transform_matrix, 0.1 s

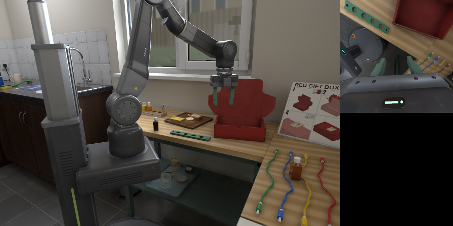R 500 -5 980, 0 0 -100, 97 -24 0, 60. Base. Camera -2 -811 1208, 28 92 -28, 95 -31 -3
matrix: 0.236 0.972 -0.001 0.500 0.972 -0.236 0.002 -0.005 0.002 -0.002 -1.000 0.980; gripper: 0.060
base: 0.000 0.000 0.000

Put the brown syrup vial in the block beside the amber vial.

matrix: 0.312 0.950 -0.007 0.519 0.950 -0.312 -0.005 -0.064 -0.007 -0.005 -1.000 0.975
